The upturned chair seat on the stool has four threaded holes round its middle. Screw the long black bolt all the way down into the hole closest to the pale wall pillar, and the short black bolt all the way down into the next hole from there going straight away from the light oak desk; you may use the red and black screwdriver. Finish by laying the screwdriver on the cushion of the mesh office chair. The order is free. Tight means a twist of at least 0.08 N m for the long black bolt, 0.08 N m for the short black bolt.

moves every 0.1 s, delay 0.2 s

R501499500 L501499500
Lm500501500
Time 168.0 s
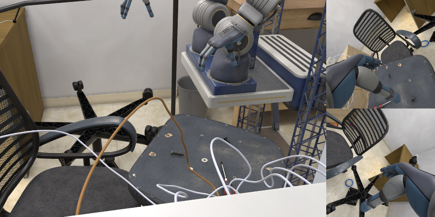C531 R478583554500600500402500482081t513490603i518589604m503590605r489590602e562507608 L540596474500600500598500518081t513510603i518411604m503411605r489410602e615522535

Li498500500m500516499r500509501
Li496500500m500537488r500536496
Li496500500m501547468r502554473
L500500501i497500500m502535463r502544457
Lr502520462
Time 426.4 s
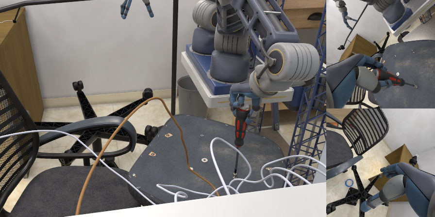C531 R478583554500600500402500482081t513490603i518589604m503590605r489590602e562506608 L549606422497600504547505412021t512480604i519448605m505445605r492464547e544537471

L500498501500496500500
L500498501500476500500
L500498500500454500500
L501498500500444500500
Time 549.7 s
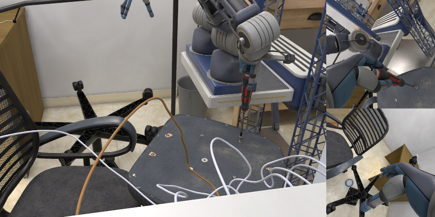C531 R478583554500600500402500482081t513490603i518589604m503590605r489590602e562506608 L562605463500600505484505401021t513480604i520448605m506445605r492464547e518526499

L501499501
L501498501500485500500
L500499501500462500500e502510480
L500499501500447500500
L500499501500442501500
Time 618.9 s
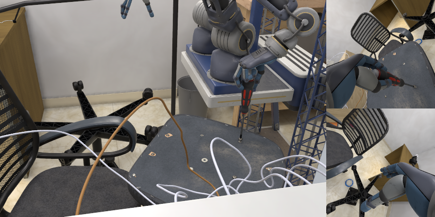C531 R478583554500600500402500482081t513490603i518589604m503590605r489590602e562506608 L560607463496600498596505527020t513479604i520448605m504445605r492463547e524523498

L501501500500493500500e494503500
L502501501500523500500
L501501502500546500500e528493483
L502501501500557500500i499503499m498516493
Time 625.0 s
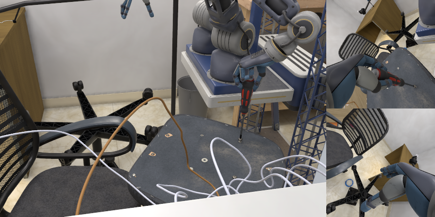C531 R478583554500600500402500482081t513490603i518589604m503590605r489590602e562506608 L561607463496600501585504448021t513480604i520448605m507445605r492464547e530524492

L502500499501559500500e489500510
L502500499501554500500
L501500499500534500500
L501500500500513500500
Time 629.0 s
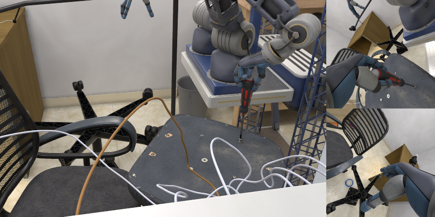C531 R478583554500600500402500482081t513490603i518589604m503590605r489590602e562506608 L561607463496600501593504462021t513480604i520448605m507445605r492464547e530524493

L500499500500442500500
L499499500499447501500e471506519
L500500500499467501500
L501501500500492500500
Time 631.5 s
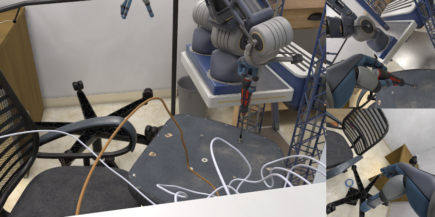C531 R478583554500600500402500482081t513490603i518589604m503590605r489590602e562506608 L561607463499600504531504405021t514480604i521448605m507445605r492464547e528524494

L499499500500442501500
L500499500500442500500e502497505
L499499500500443500500
L499499500499443500500e489496516
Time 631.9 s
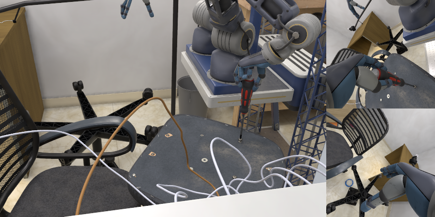C531 R478583554500600500402500482081t513490603i518589604m503590605r489590602e562506608 L561607463496600501593504463021t514480604i521448605m507445605r492464547e530524493

L500499500499442500500
L500499499500446500500e471506518
L500500499500467501500
L500501500500493500500
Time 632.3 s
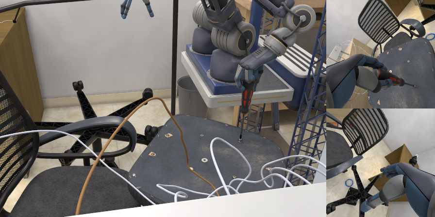C531 R478583554500600500402500482081t513490603i518589604m503590605r489590602e562506608 L560607462496600497589505545021t514480604i521448605m507445605r492464547e522523501

L501501501500523500500e516496491
L501501502500546500500
L502500502500557500500e526498480
L502500501500560500500
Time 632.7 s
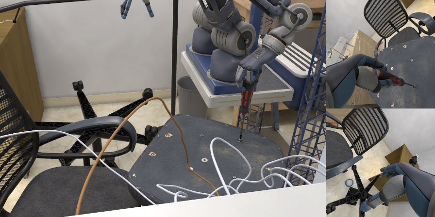C531 R478583554500600500402500482081t513490603i518589604m503590605r489590602e562506608 L560607463496600498597504523021t514480604i521448605m507445605r492464547e526522498

L503501501500559500500e507506484
L503500501500559500500
L502500500501559500500
L502500499501559500500
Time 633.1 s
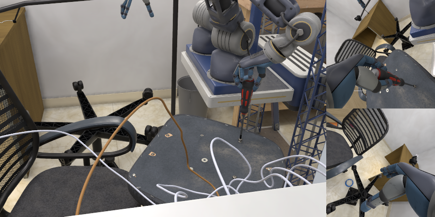C531 R478583554500600500402500482081t513490603i518589604m503590605r489590602e562506608 L561607463496600502580504440021t514480604i521448605m507445605r492464547e530524493

L502500499500559500500e489500510
L502500499500555500500
L501499499500534500500
L501498500500508500500
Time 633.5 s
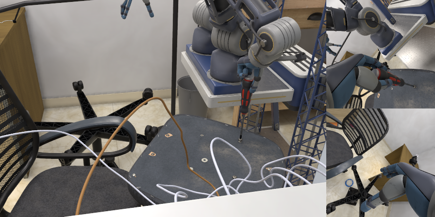C531 R478583554500600500402500482081t513490603i518589604m503590605r489590602e562506608 L562607463499600504506504400021t514480604i521448605m507445605r492464547e526523496

L500498502500477500500
L500498502500454500500
L500499501500444500500
L500499501500442501500
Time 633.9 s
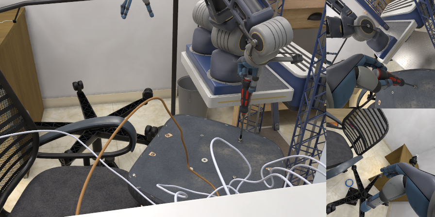C531 R478583554500600500402500482081t513490603i518589604m503590605r489590602e562506608 L561607463498600504530504405021t514480604i521448605m507445605r492464547e528524494

L499499501500442501500e505499498
L499499500500442500500
L499499500500443500500e496496511
L500499500500443501500
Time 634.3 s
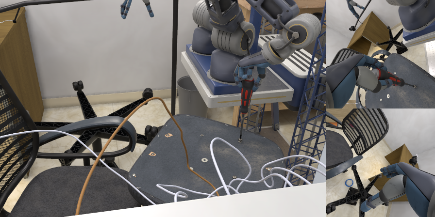C531 R478583554500600500402500482081t513490603i518589604m503590605r489590602e562506608 L561607463496600501593504463021t514480604i521448605m507445605r492464547e530524493

L499499499500442500500e480500519
L499499499500446500500e469506519
L500500500499467500500
L501501500499493500500
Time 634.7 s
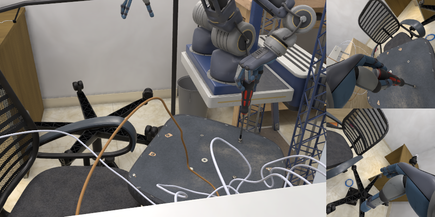C531 R478583554500600500402500482081t513490603i518589604m503590605r489590602e562506608 L560607462496600497589505545021t514480604i521448605m507445605r492464547e522524501

L501501501500523500500e517495490
L502500502501546500500
L502500501500557500500e526498479
L502500501500559500500
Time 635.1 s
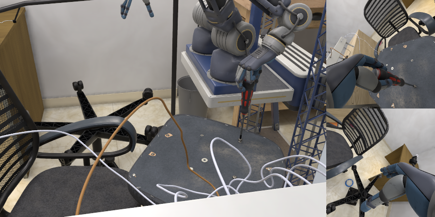C531 R478583554500600500402500482081t513490603i518589604m503590605r489590602e562506608 L560607463496600498597504523021t514480604i521448605m507445605r492464547e526522498

L502500501500559500500e506507485
L503500501500559500500
L503500500501559500500
L502500500501558500500
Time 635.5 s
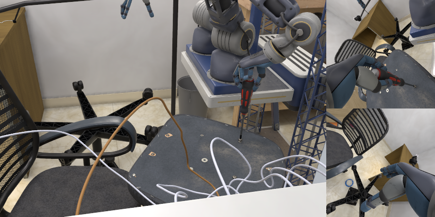C531 R478583554500600500402500482081t513490603i518589604m503590605r489590602e562506608 L561607463496600502579504439021t514480604i521448605m507445605r492464547e530524493

L502500499500558500500e489500510
L502500499500554500500
L501500500500534500500
L500500500500512500500
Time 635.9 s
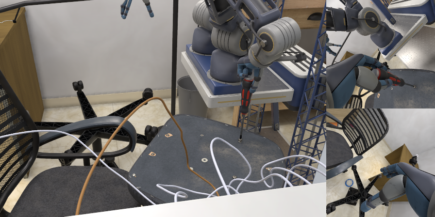C531 R478583554500600500402500482081t513490603i518589604m503590605r489590602e562506608 L562607463499600504506504400021t514480604i521448605m507445605r492464547e526524496

hold
L501500501
L501500501
L501499501
L501498500500496500500
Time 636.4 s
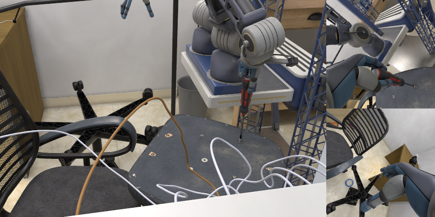C531 R478583554500600500402500482081t513490603i518589604m503590605r489590602e562506608 L562607463500600505495504400021t514480604i521448605m507445605r492464547e526523498

L500498501500476500500
L500499502500454500500
L500499502500444500500
L500498501500442501500
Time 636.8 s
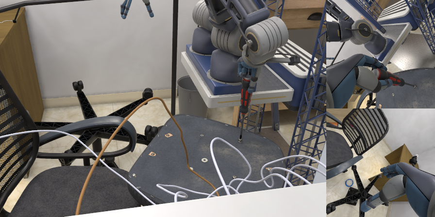C531 R478583554500600500402500482081t513490603i518589604m503590605r489590602e562506608 L561607463499600504520504402021t514480604i521448605m507445605r492464547e528524494

L499499500500442501500e505499497
L499499500500442500500
L499499500500443500500e496495511
L500499500499443500500
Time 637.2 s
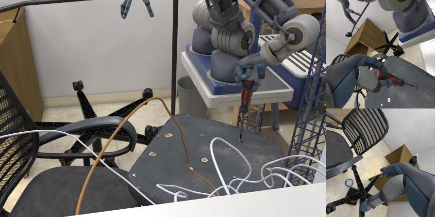C531 R478583554500600500402500482081t513490603i518589604m503590605r489590602e562506608 L561607463496600502588505453021t514480604i521448605m507445605r492464547e530524493

L500499500500442500500e480500519
L500499499500446501500
L500500499499467501500
L500501500500493500500
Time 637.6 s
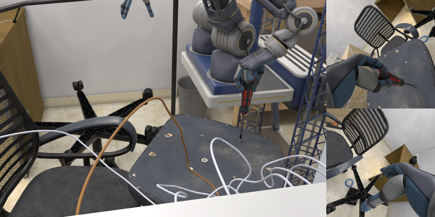C531 R478583554500600500402500482081t513490603i518589604m503590605r489590602e562506608 L560607463496600498593504537021t514480604i521448605m507445605r492464547e522523501

L501501501500523500500e514497490
L502501502500546500500
L502500502500557500500e524499479
L502500501500560500500
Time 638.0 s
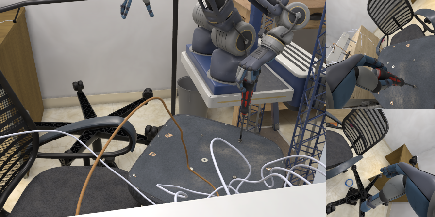C531 R478583554500600500402500482081t513490603i518589604m503590605r489590602e562506608 L560607462496600497594505533021t514480604i521448605m507445605r492464547e527522498

L502501501500560500500
L503500501500559500500e499506490
L503500500501559500500
L502501499501559500500
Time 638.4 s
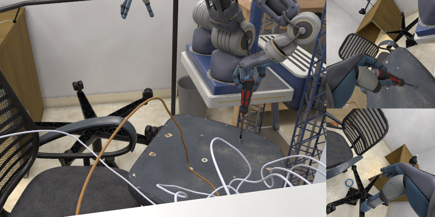C531 R478583554500600500402500482081t513490603i518589604m503590605r489590602e562506608 L561607463496600501586504449021t514480604i521448605m507445605r492464547e530524493

L502500499500559500500
L501500499500555500500
L501499499500535500500
L501498500500509500500
